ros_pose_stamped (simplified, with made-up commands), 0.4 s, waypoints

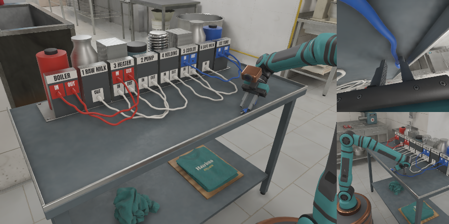R 582 52 16, -42 57 -70, -81 -58 1, 28. Camera -304 639 568, 84 -21 -51, -23 -97 2
pose: {position: {x: 0.5817, y: 0.0516, z: 0.0161}, orientation: {x: -0.820, y: 0.423, z: 0.344, w: 0.173}}
gripper: {position: 0.0283}

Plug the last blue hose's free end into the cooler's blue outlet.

pose: {position: {x: 0.5694, y: 0.0585, z: 0.0173}, orientation: {x: -0.820, y: 0.424, z: 0.343, w: 0.173}}
